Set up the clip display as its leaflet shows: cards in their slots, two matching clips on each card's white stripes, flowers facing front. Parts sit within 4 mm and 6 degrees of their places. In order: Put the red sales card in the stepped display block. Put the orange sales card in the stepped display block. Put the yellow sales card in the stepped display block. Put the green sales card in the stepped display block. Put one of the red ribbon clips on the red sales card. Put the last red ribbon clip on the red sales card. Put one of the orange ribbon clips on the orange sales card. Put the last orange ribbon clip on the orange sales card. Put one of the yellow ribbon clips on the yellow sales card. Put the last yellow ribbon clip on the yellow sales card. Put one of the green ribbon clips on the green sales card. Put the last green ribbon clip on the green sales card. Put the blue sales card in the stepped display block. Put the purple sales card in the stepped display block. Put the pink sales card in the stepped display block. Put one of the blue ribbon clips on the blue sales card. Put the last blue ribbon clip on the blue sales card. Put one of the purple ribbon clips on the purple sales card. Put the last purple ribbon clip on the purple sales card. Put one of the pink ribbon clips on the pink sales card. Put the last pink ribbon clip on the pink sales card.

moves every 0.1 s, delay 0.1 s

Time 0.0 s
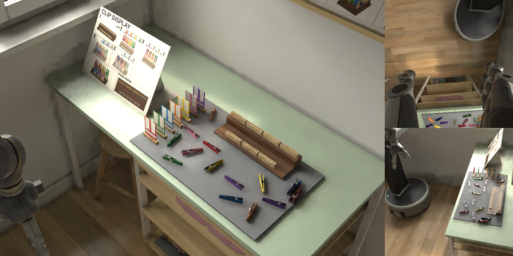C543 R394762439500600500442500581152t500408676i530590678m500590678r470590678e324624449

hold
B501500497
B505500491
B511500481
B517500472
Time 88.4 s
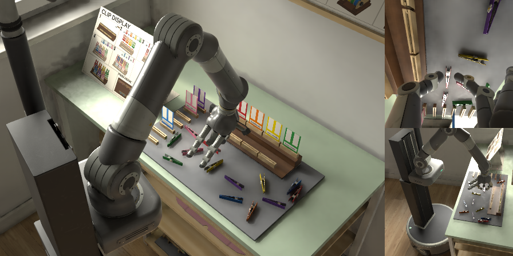C543 R522819572488599508433498426024t500475676i530625657m500523678r470625657e489672521

R500514499
R500511500
R500508500
R500505500
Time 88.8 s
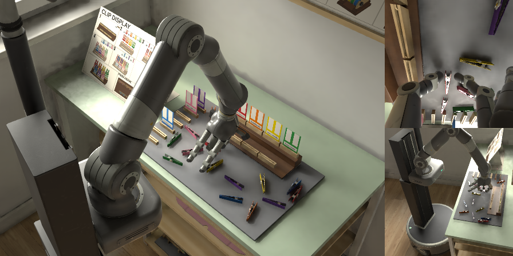C543 R522825572488599508433498426024t500475676i530625657m500523678r470625657e490675525

R500502500
Rt500499501
hold
hold
R500501499499501500500t500504501m500496501
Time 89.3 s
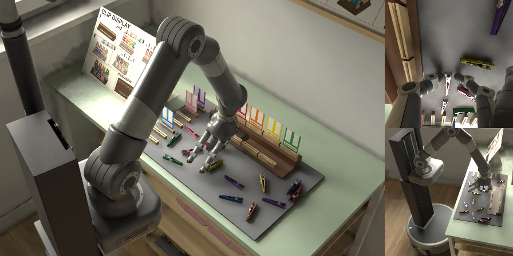C543 R522826572489599508433499426023t500476675i530625657m500523678r470625657e491676525

Rm500496500
Rt500505500m500495500
Rt500506500m500495500
Rt500506499m500495500
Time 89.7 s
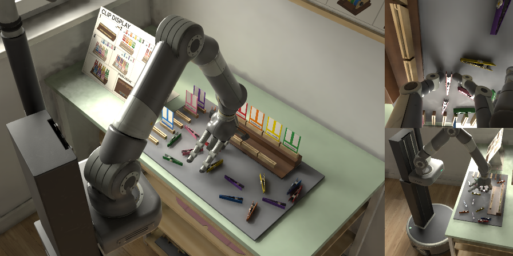C543 R522826572489599508433499426017t500478676i530625657m500518678r470625657e490676526

Rt500506499m500495500
Rt500504499m500498500
Rt500509496i500497503m500489495r500499501
R499500499t500516493i500493506m500477489r500495504
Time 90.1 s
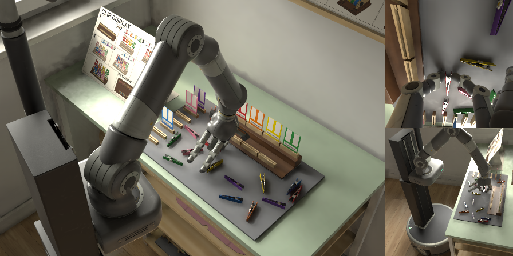C543 R522826572489599508433499426012t500480676i530625657m500515679r470625657e490676526

R499497499t500522490i500493506m500469484r500491507
R500490500500499501500i500492506m500473486r500492506
R500483500501497501500t500513495i500492506m500482492r500492506
R502477503504493501500t500508497i500492506m500490496r500492505
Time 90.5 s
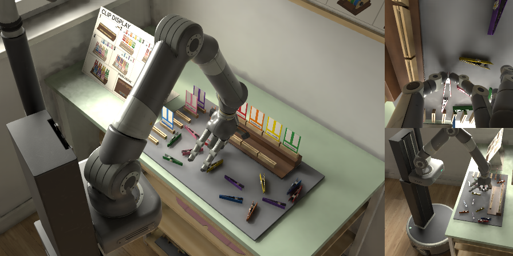C543 R522823572488599508433498425002t500485675i530616664m500510676r470616664e489675525

R504473506508487501500t500507497i500492505m500491496r500492505
R506472508512481502500t500509496i500492505m500487494r500492505
R508472509515476502500t500511495i500492505m500483492r500492505
R510472511517474500500t500513495i500492505m500480491r500492505
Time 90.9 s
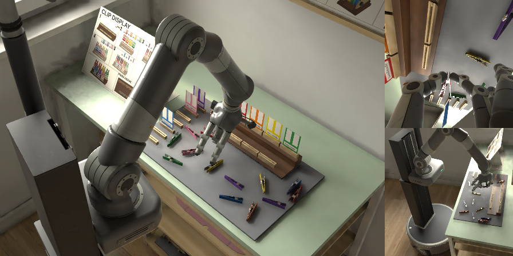C543 R524811575484597518452509413003t500485675i530606671m500511677r470606670e491670516

R509472512519473499500t500515494i500493503m500478489r500491504
R509472512520473498500t500517492i500496502m500475487r500494503
R510472512520475497500t500518492i500497501m500474486r500495502e521502466
R509473512521475496500i500496502m500473486
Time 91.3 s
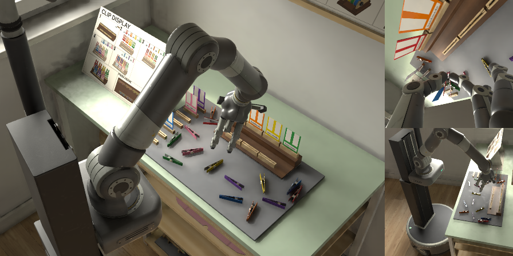C543 R527799580476590536491535407002t500485675i530599675m500511676r470597675e498668502

R509473512522476494500
R509473512522477493500
R509473512522478492500
R509473512523479491500
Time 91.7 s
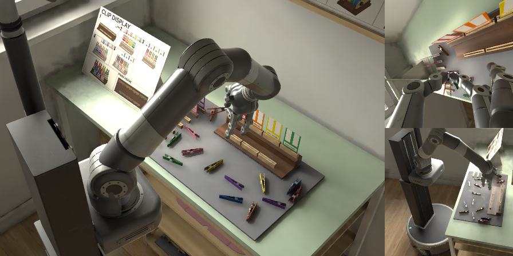C543 R531786586469579553528561426002t500485675i530595676m500511676r470595676e506670489

R508474511524479490500
R509477512524481489500
R509480512524482488500
R508484512525483487500e528532470
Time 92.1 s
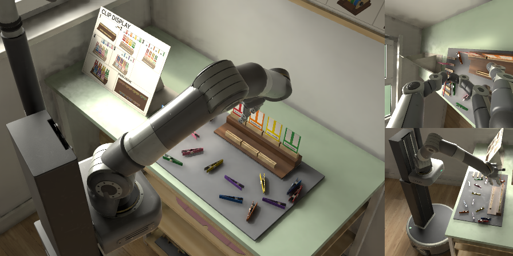C543 R535775591462564567558573463002t500485675i530595677m500511676r470595676e514676477

R508488512525485486500e530538471
R509493512525486485500
R508497513526487484500
R508501513526489483500
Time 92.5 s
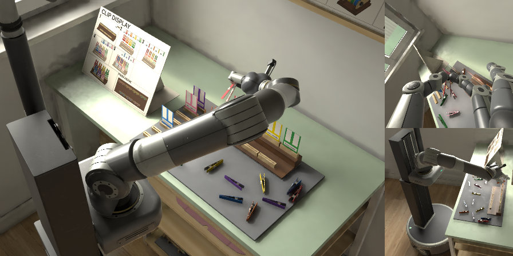C543 R538770597458546578578562505002t500485675i530595677m500511676r470595676e526691465

R509505512526491483500
R508506512526492483500
R507507512524493483500
R506509510521496485500
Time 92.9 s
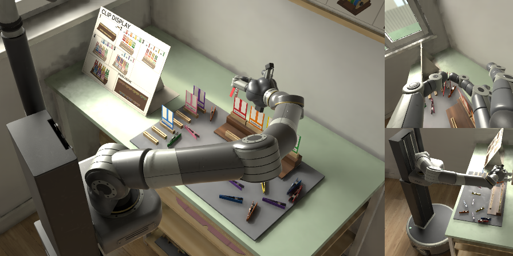C543 R542771603456525586588531536002t500485675i530595677m500511676r470595676e537716458

R504511508516498489500
R503510504509499493500
R501508502504500497500
Rt500516493i500499500m500476488r500499501
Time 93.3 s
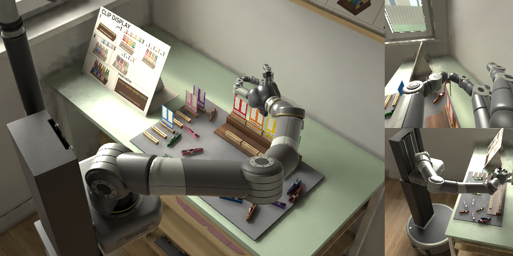C543 R544775606455515588589509544002t500485675i530595677m500511676r470595676e540734457

R500502500t500514494m500479490
R500500500500500500500t500508497i500498501m500487495r500497501
Rt500507498i500499500m500489496r500498500
Rr500500499
Ri500501499r500502499
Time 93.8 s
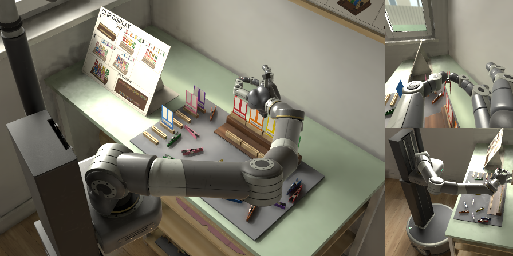C543 R544775606456514589590508544003t500485675i530593677m500511677r470592677e541736457

R499501500
R500505500
R500509499
R500515499
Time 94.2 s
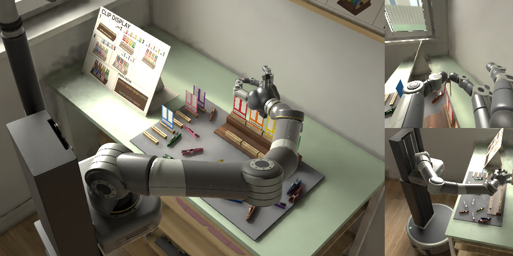C543 R544777606456514589590508544003t500485675i530594676m500511677r470594676e541736457

R500519500
R500519500
R499516500
R500512500
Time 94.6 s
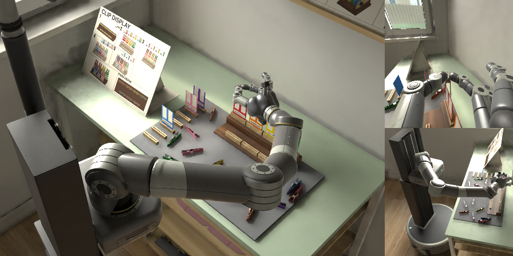C543 R544785606456514588590509544003t500485675i530594676m500511677r470594676e541741457

R500508500
hold
hold
hold
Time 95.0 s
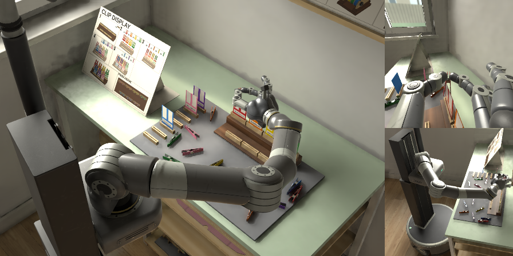C543 R544787606456514588590508544003t500485675i530594676m500511677r470594676e541744458

Rt500504499m500494498
Rt500499500m500499500
R500500500t500499500m500501500
Rt500498499m500502499
Rt500498499m500502499
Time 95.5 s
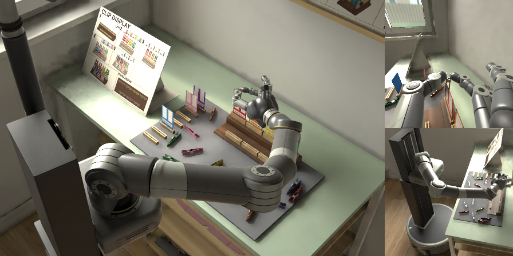C543 R544787606456514588590509544009t500482676i530594676m500515678r470594676e541744458

R500500500501500500500t500493499i500509496m500506499r500509496
Rt500492500i500516491m500507500r500516491
R500499500500500500500t500495500i500517491r500517491
R501497498i500516490r500516490
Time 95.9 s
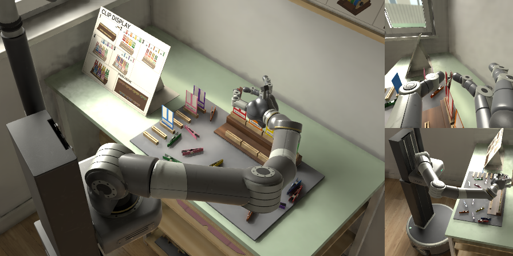C543 R544787606456513589590508544020t500477675i530602673m500520677r470602672e541744458

R502495496i500513491r500513491
R504490492500500499500i500511491r500511491
R505486489499499495500i500508494
R508490481498498487500i500505496
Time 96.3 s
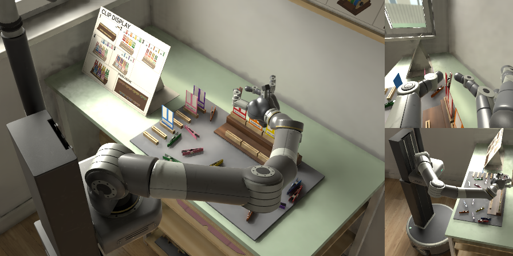C543 R545785604456514589590508544025t500475675i530620661m500523678r470620661e541742456

R510498474498498480500r500502498
R513507469498496475500e493477481
R514512466497494472500e492477482
R514513466496493471500e491474484
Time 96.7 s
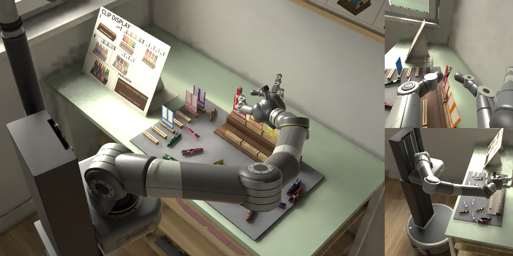C543 R549784593459529587587484547025t500475675i530624657m500523678r470624657e538731449

R514513466495491471500
R514513466495489472500
R514513466494488472500
R514513466493488473500
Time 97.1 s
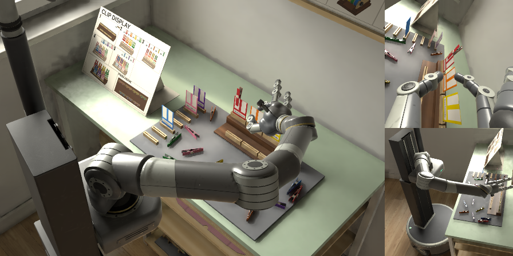C543 R555791578466550579566453559025t500475675i530624657m500523678r470624657e534721442

R514513466493486474500
R514514466492485475500
R514514466492484476500
R513513467491483477500
